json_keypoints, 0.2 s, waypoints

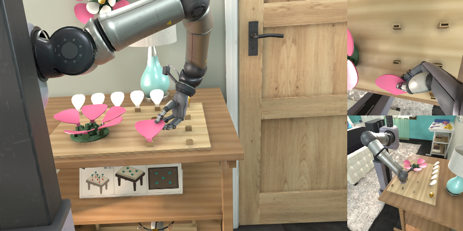R 315 -326 858, -51 79 -34, 29 -22 -93, 1, tips 13 31 105, 18 45 106, 4 45 106, -11 44 103. Base. Camera -649 -340 1237, 94 -3 -35, -6 -100 -7
{"arm": {"points": [376.8, -420.3, 898.7, 312.3, -323.3, 867.8, 318.5, -328.0, 847.8], "thumb": [12.8, 31.2, 105.4], "index": [17.8, 45.3, 106.4], "middle": [3.5, 45.4, 106.2], "ring": [-10.9, 44.0, 102.8]}, "base": [0.0, 0.0, 0.000]}

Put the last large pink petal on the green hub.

{"arm": {"points": [380.4, -420.3, 912.8, 316.4, -323.4, 881.0, 322.2, -327.8, 862.1], "thumb": [13.8, 42.2, 101.4], "index": [16.8, 41.3, 103.4], "middle": [3.5, 44.4, 104.2], "ring": [-9.9, 42.0, 101.8]}, "base": [-0.3, -0.2, 0.000]}
